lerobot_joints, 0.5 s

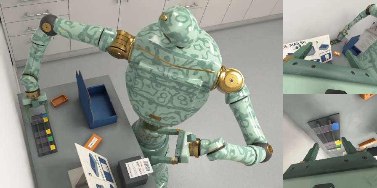R joints -17 95 -42 87 -12 31 56, 276 -544 58, 40 35 -85, -63 78 2, 74. L joints 54 45 -42 122 -95 63 -45, 395 43 416, 9 -93 -35, -99 -7 -7, 110. Torso joints 481. Base. Camera 968 2 1435, -60 -7 -80, -30 94 15
{"right_j1.pos": -17.5, "right_j2.pos": 95.2, "right_j3.pos": -42.2, "right_j4.pos": 87.2, "right_j5.pos": -11.6, "right_j6.pos": 30.9, "right_j7.pos": 56.0, "right_grip.pos": 68, "left_j1.pos": 54.2, "left_j2.pos": 45.3, "left_j3.pos": -41.6, "left_j4.pos": 122.1, "left_j5.pos": -94.9, "left_j6.pos": 63.1, "left_j7.pos": -45.5, "left_grip.pos": 100, "t1.pos": 481.0, "forward.pos": 0.0, "left.pos": 0.0, "turn_left.pos": 0.0}

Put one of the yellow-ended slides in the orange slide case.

{"right_j1.pos": -6.1, "right_j2.pos": 124.5, "right_j3.pos": -60.9, "right_j4.pos": 120.9, "right_j5.pos": 23.8, "right_j6.pos": 20.5, "right_j7.pos": 66.7, "right_grip.pos": 65, "left_j1.pos": 54.1, "left_j2.pos": 45.3, "left_j3.pos": -41.6, "left_j4.pos": 122.1, "left_j5.pos": -94.8, "left_j6.pos": 63.1, "left_j7.pos": -45.6, "left_grip.pos": 100, "t1.pos": 481.1, "forward.pos": 0.1, "left.pos": -0.2, "turn_left.pos": 0.0}
